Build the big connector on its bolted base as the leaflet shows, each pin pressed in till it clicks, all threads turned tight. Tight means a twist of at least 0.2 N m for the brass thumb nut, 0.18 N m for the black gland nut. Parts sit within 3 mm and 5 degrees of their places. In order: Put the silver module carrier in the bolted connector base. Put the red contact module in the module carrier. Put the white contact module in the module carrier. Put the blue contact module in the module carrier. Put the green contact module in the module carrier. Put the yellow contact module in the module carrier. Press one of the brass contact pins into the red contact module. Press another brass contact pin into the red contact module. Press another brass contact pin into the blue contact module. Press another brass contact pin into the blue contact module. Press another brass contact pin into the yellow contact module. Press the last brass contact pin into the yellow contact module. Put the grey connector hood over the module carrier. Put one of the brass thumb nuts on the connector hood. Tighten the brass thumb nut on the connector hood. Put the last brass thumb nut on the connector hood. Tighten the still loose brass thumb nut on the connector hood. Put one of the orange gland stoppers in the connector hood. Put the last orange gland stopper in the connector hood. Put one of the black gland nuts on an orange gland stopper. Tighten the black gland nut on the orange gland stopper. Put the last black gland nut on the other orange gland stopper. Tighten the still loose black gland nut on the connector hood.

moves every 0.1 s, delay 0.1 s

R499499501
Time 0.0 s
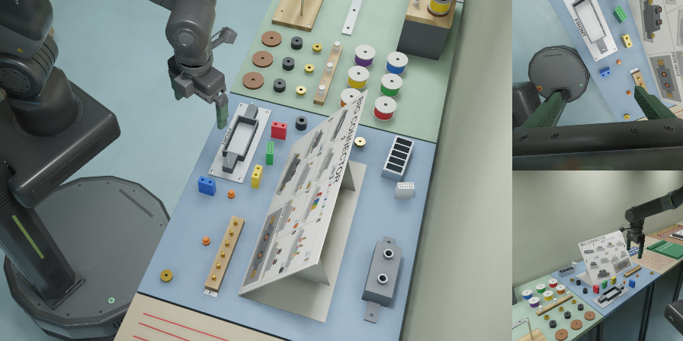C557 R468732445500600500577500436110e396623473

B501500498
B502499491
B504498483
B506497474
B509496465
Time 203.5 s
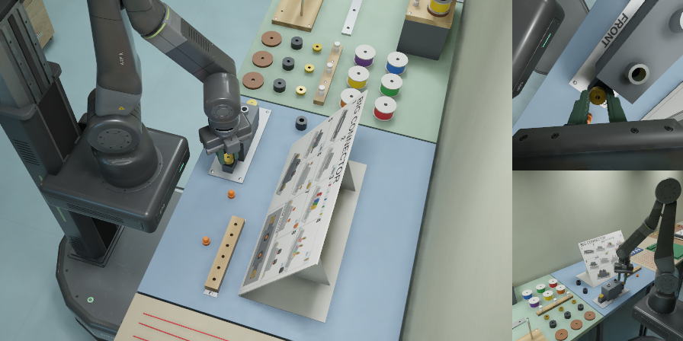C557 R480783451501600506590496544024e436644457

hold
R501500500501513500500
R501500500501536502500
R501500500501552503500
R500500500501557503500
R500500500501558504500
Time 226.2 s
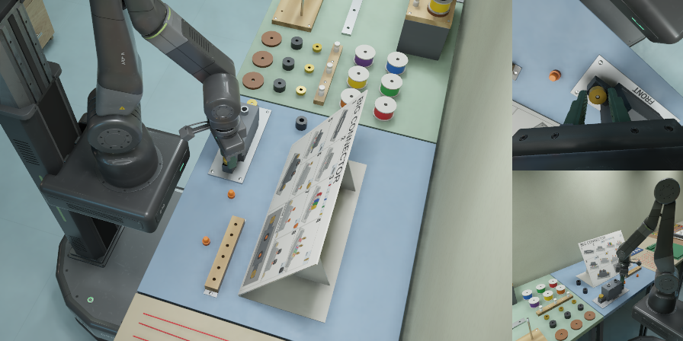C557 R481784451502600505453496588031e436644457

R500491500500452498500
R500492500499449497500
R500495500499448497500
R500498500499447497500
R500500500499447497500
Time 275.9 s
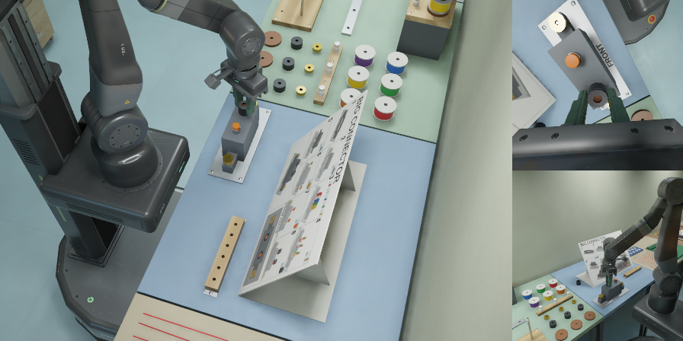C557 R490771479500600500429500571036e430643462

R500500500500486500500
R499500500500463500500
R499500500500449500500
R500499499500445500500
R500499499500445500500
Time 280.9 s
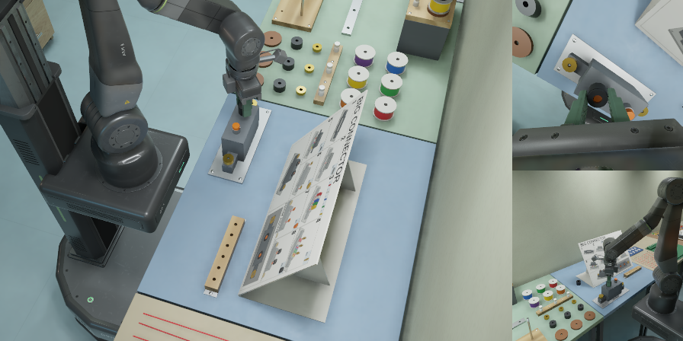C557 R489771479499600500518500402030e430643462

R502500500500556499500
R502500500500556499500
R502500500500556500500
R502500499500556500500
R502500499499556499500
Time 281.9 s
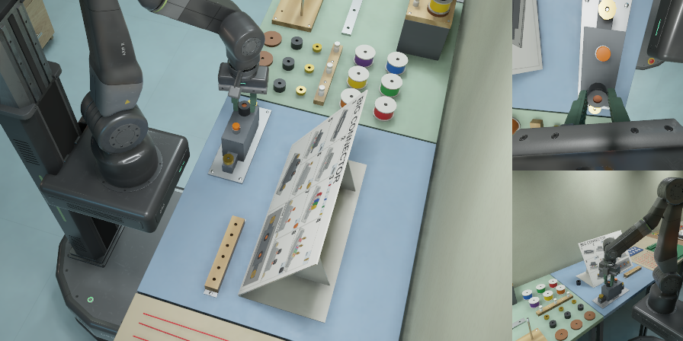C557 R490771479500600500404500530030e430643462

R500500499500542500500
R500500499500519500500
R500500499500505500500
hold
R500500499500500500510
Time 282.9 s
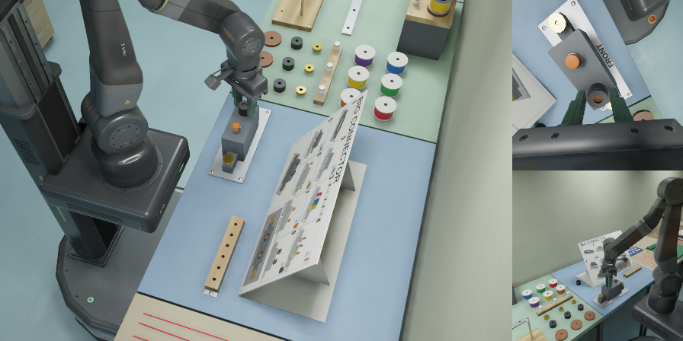C557 R490771479500600500430500571036e430644462

R499499500500463500500
R499499499500449500500
R500499499500446500500
R500500500500445500500
R500500500500445500500
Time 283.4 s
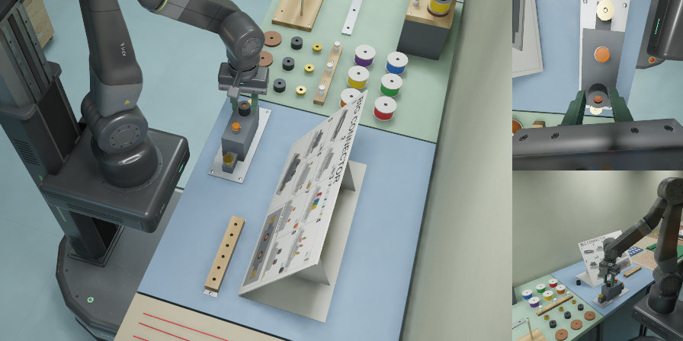C557 R490771479500600500400500503036e430643462

R500500499500445500500
R500500499500445500500
R500500500500444500500
R499500500500444500500
R500499500500445500500
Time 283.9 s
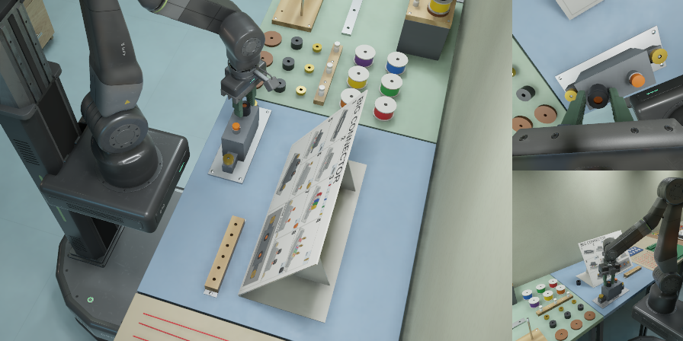C557 R490771479500600500456500410036e430643462

R500499499500445500500
R500500499500445500500
R499500500500445500500
R500500500500445500500
R500500500500445500500
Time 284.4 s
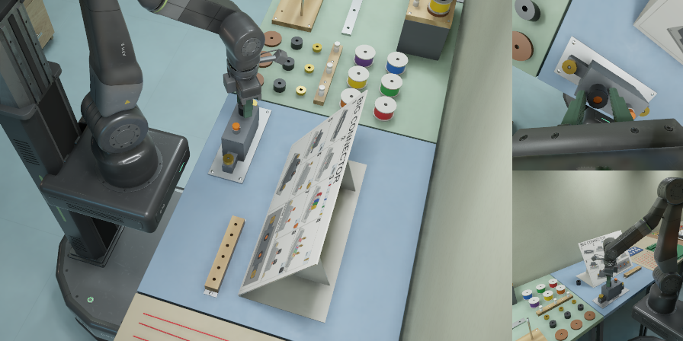C557 R490771479500600500544500410036e430643462

R500500499500445500500
R500499499500445500500
R500499499500445500500
R500500500500444500500
R500500500500444499500
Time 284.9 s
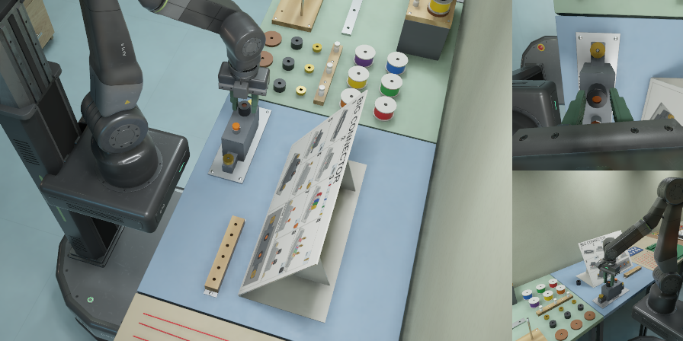C557 R490771479499600500600501502036e431644462

R500500500500445499500
R499500499500445500500
R499500499500445500500
R500500500500445500500
R500500500500445500500
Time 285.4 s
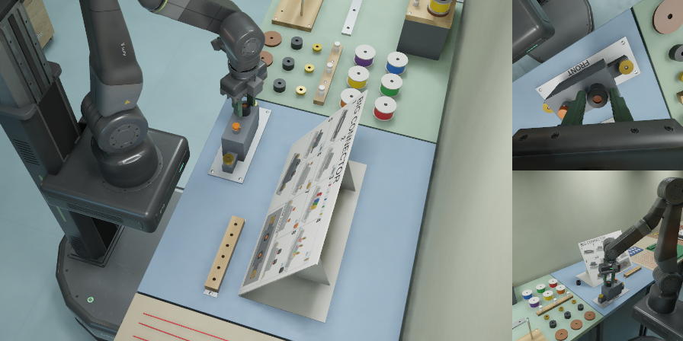C557 R490771479500600500550500587036e430643462

R500500500500445500500
R500499499500445500464
R500499499500459500500
R500500500500481500500
hold
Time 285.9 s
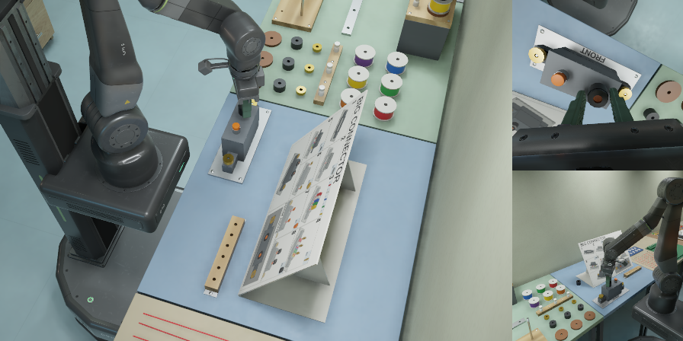C557 R490771479500600500475500597035e430643462

hold
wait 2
R500500500500514500500
R500500500500536500500
R500500500500551500500
R500500500500555500500
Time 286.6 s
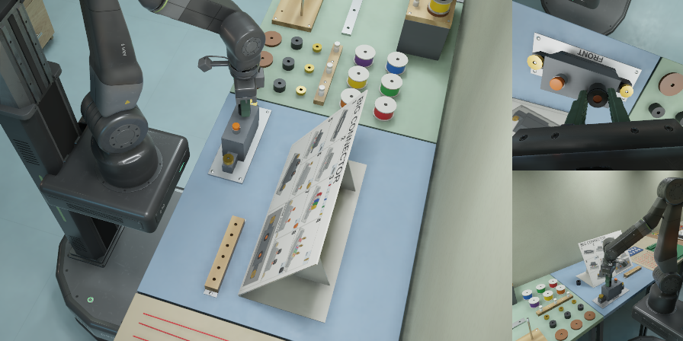C557 R490771479500600500508500600030e431644462

R500500500500555500500
R500500500500555500500
R500500500500556500500
R500500500500555500500
R500500500500546500500
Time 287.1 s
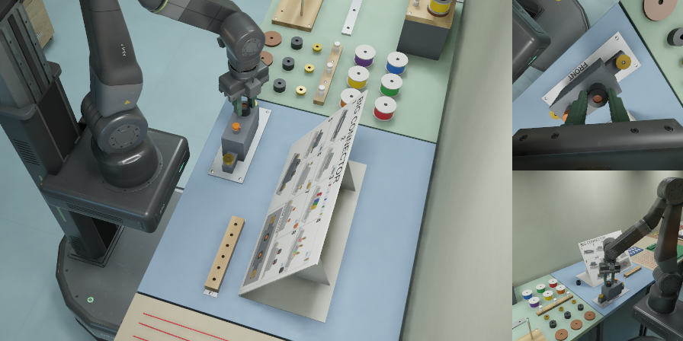C557 R490771479500600500590500544030e430643462

R500500501500531500500
R500500501500521500500
R500500501500519500500
R500500501500519500500
R501500501500518500500
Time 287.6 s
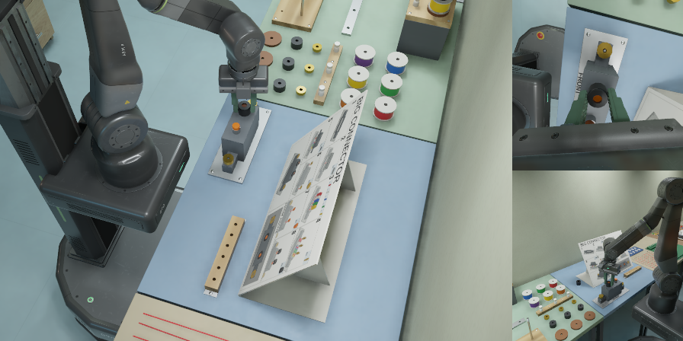C557 R490771479500600500600500493030e430643462

R501500501500527500500
R501500501500542500500
R501500501500552500500
R501500501500555500500
R501500500500555500500
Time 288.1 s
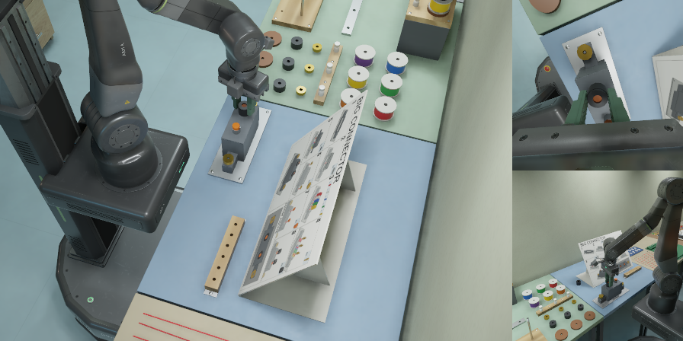C557 R489771479500600500571500430030e430643462

R501500500500555500500
R501500500500555500500
R501500500500555500500
R501500500500555500500
R501500500500555500500
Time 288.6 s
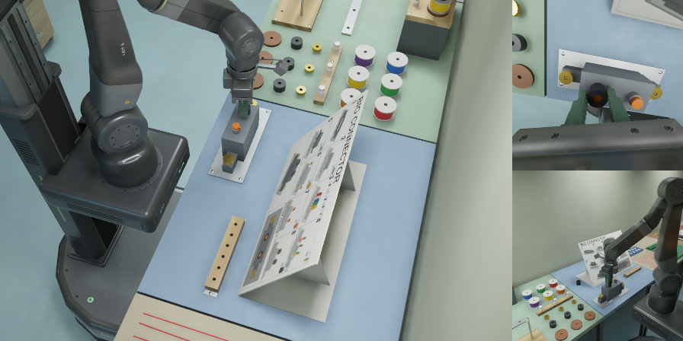C557 R489771479500600500477500403030e430643462

R501500500500556500500
R501500499500556500500
R501500499500555500500
R501500499500555500500
R501500499500555500500
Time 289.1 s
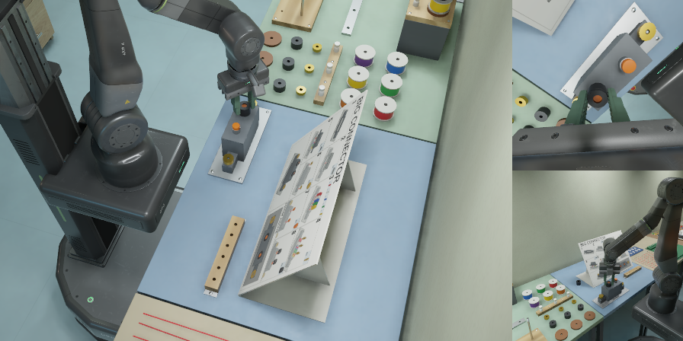C557 R489771479500600500405500470030e430643462

R501500499500555500500
R500500499500555500500
R500500499500555500500
R500500499500541500500
R500500499500519500500
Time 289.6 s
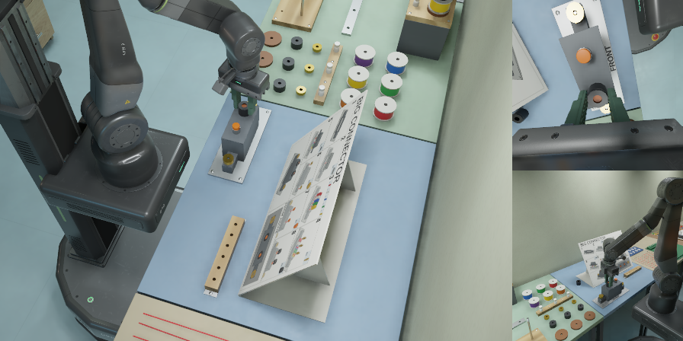C557 R490771479500600500423500564030e431644462

hold
hold
R500500499500500500510
R500500499500500500506
hold
hold
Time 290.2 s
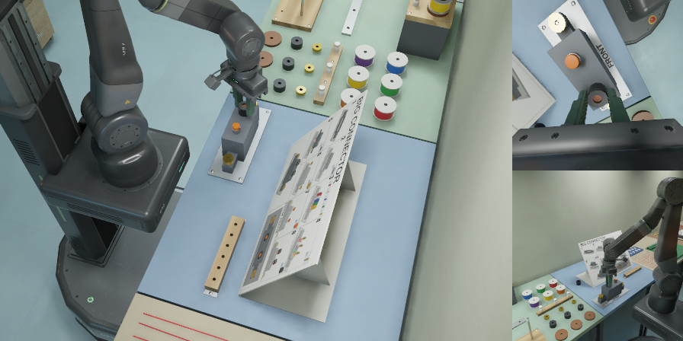C557 R490771479500600500429500571040e431644462

R500500499500495500500
R500500500500477500500
R499500500500459500500
R499500500500451500500
R500499500500450500500
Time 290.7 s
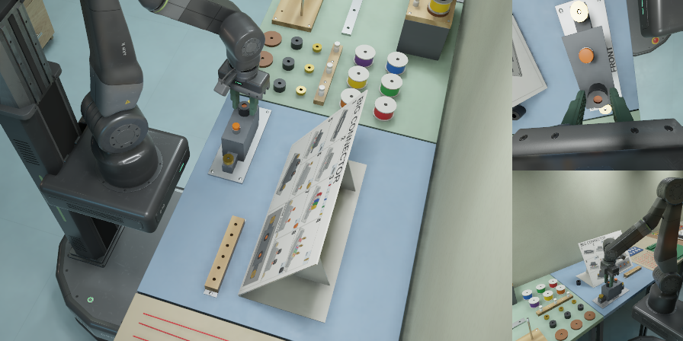C557 R490771479500600500404500527036e431644462

R500499500500450500500
R500500499500450500500
R500500499500450500500
R500500499500450500500
R499500500500450500500
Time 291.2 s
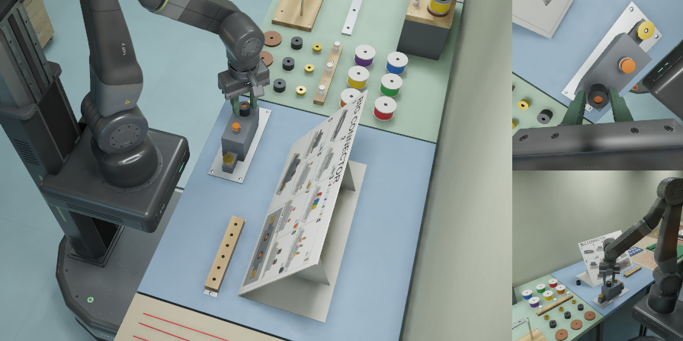C557 R490771479500600500415500447036e431644462

R499500500500450500500
R500499500500450500500
R500499499500450500500
R500500499500449500500
R500500500500454500464
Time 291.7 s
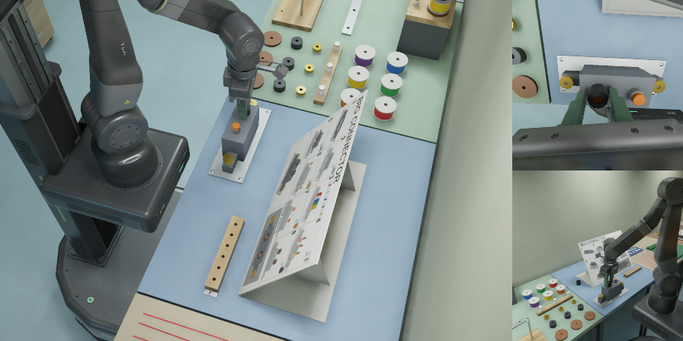C557 R490771479500600500503500400036e430643462

R500500500500473500500
R500500499500491500500
hold
hold
hold
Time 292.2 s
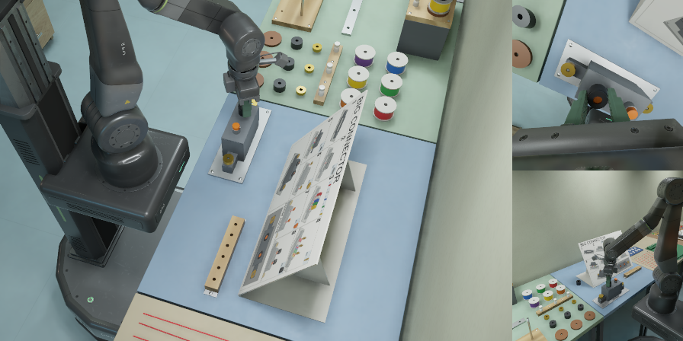C557 R490771479500600500527500404030e430643462

R499500500500505500500
R499500500500523500500
R500500500500541500500
R500500500500549500500
R500500500500550500500
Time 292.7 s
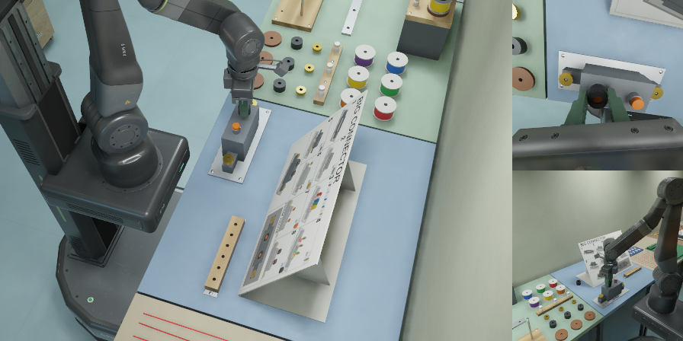C557 R490771479500600500476500403030e430644462

R500500500500550500500
R500500500500550500500
R500500500500550500500
R500500500500550500500
R500500500500551500500
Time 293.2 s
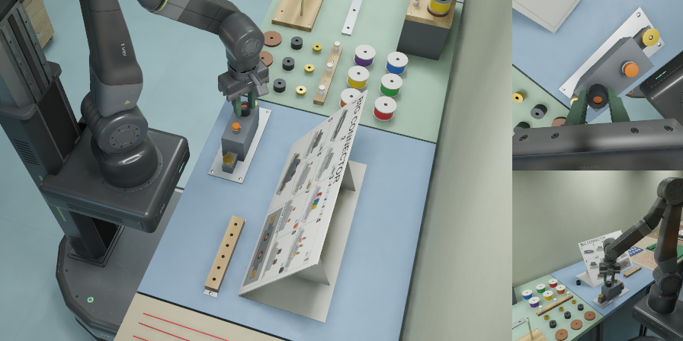C557 R490771479500600500408500461030e431644462

R500500501500551500500
R500500501500550500500
R500500500501551500500
R500500499501551500500
R500500499500500500500
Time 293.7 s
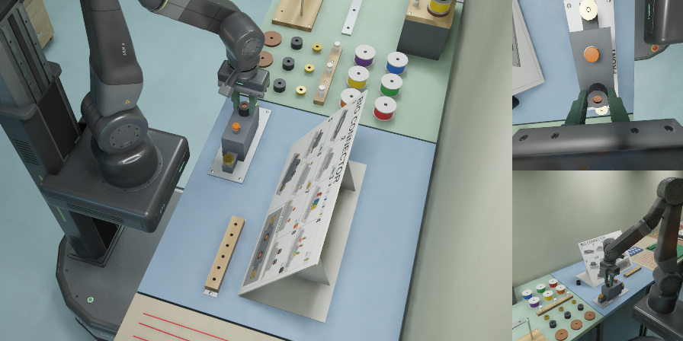C557 R490771479500600500413500549030e431644462

R500500500
hold
hold
hold
R500500499500501500500
R500500499500514500500
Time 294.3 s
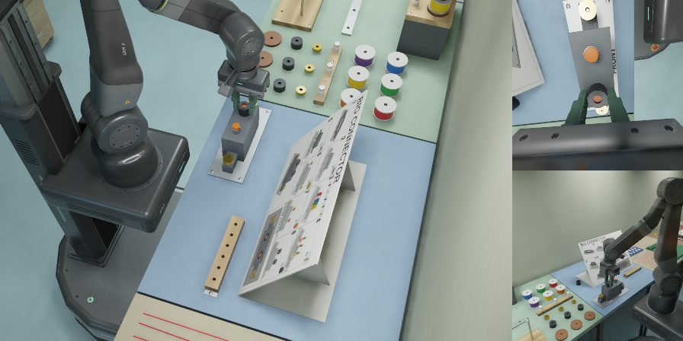C557 R490771479500600500406500534029e431644462

R500500500500527500500
R500500500500523500500
hold
hold
hold
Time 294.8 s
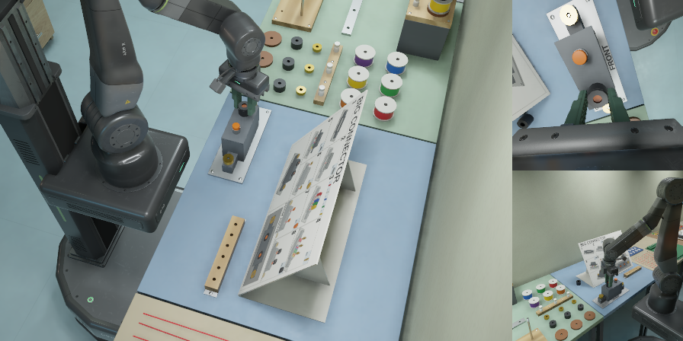C557 R490771479500600500418500557030e431644462

R500500499500502500510
R500500499500502500507
hold
hold
R500493500
R500482500
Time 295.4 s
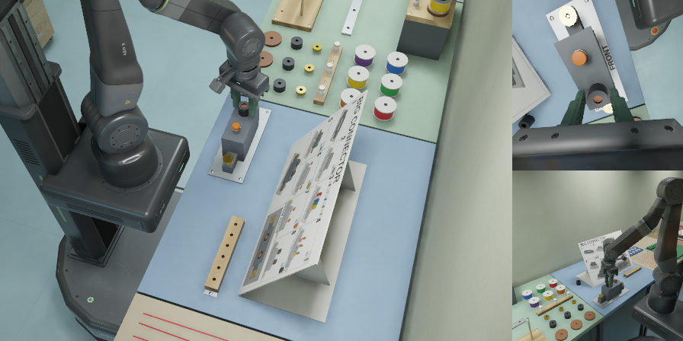C557 R490771479500600500418500558037e430643462

R510475500498498501500
R528474500496496503500
R545483501494495505507
R555496503492494505500
R559508502492494504500
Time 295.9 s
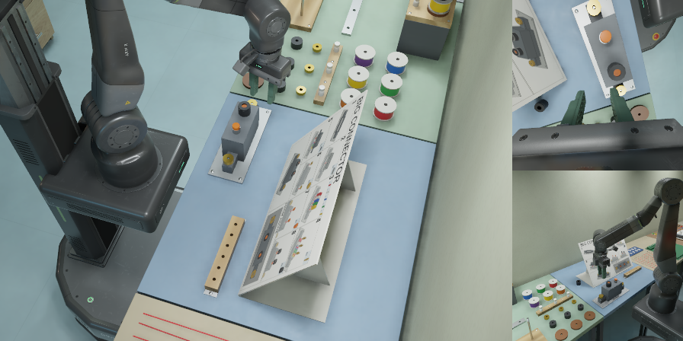C557 R507761480494599491415500552037e440645466

R559516500493494503500
R557523495495495503500
R554528490497495502500
R549531486498496500500
R541531485499496499500
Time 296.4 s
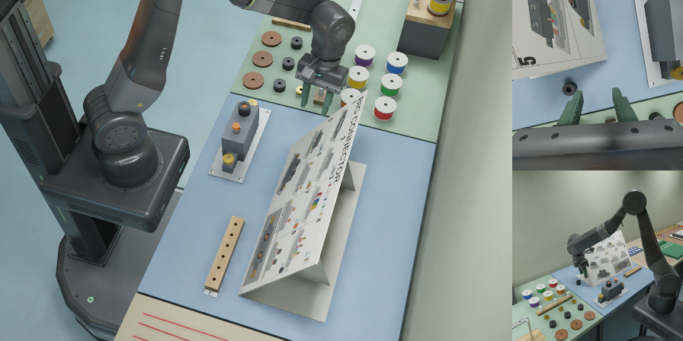C557 R537774477490598482410499544044e471659476

R531527487499497499500
R520522490500498499500
R511514493
R503506496
hold
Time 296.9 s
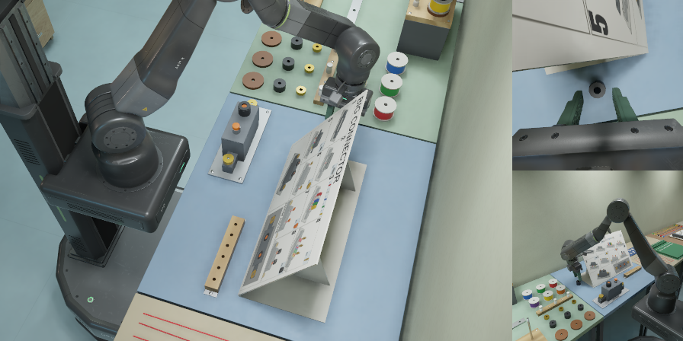C557 R547784473491598481409500541044e482666477

hold
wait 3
R498498500
hold
hold
hold
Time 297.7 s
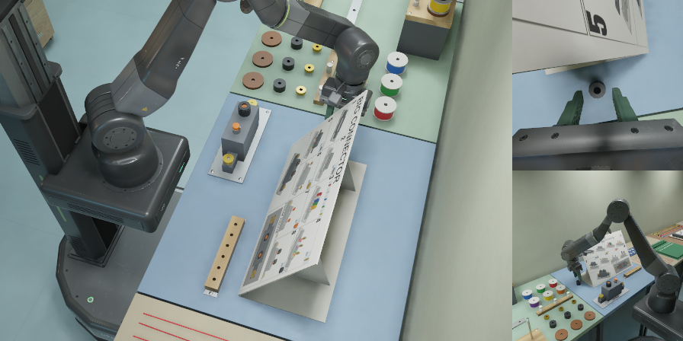C557 R547784473492598481409500541044e482666477

R499508499
R499516498500501500500
R499520498
R499518499
R499511499
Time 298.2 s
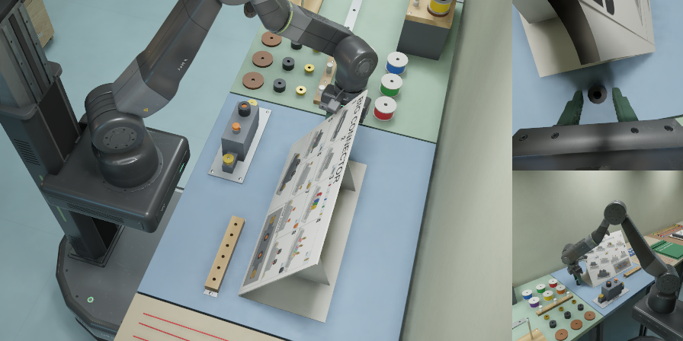C557 R547791473491598481409500542044e486670478

hold
hold
R498499500500500500460
R499499500500500500460
R499499499500500500460
R499499499
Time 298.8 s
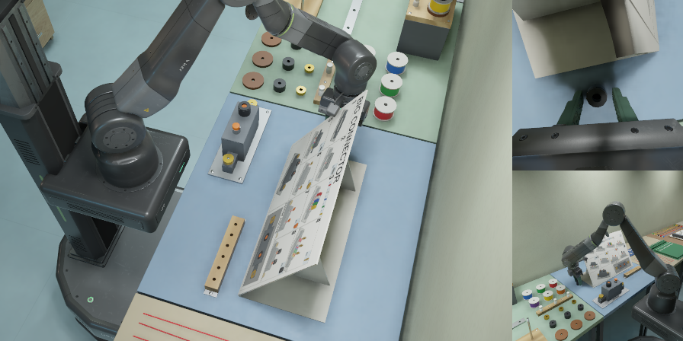C557 R547793473491598481409500542044e487670478

hold
R499499500500500500470
hold
hold
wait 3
R494486503499492500500
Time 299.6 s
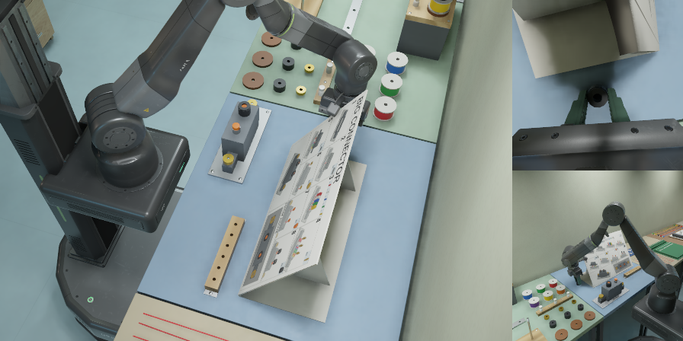C557 R547793473491598481409500542030e487670478

R488472508499483500500
R476462511498473500500
R467459511498464500500
R458459506499460500500
R452462499499460501500
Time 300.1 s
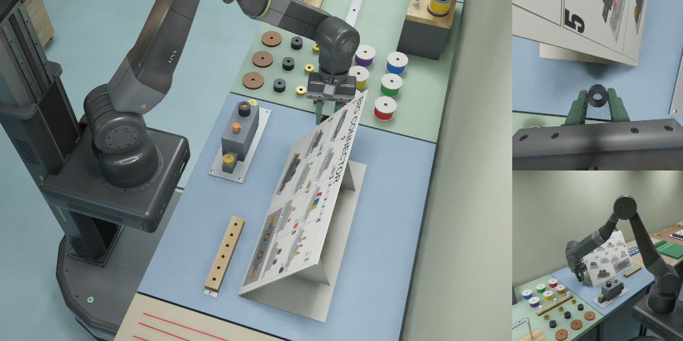C557 R536776477501597476400501497030e464655477

R449466492500461501500
R447470488501462501500
R445475484501462501500
R445480483501461502500
R448487483501460502500
